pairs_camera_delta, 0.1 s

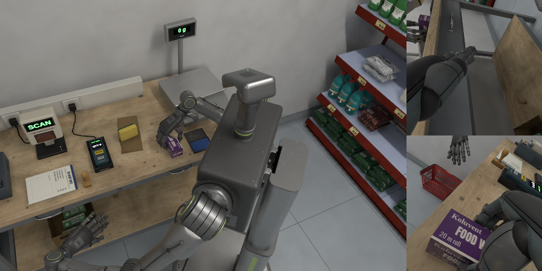R -158 41 1662, 1 74 67, -86 35 -36, 54, tips 19 19 148, 25 91 149, 5 91 149, -15 90 145, -33 92 130. L -550 450 1495, -39 1 92, -79 50 -35, 36, tips 66 -123 89, 32 -171 115, 5 -183 121, -21 -173 116, -47 -146 102. Camera 2230, 5 -65 -76

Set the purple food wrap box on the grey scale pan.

R: position x=+2 y=-18 z=-18 grip=-15 thumb thumb_x=+0 thumb_y=+19 thumb_z=-3 index index_x=-1 index_y=-15 index_z=-2 middle middle_x=+0 middle_y=-8 middle_z=-1 ring ring_x=+0 ring_y=-5 ring_z=-1 little little_x=+0 little_y=-5 little_z=+0 | L: position x=+0 y=+0 z=+0 rotation rx=+0.1 ry=+0.0 rz=+0.0 thumb thumb_x=+0 thumb_y=+0 thumb_z=+1 index index_x=+0 index_y=+0 index_z=+0 middle middle_x=+0 middle_y=+0 middle_z=+0 ring ring_x=+0 ring_y=+0 ring_z=+0
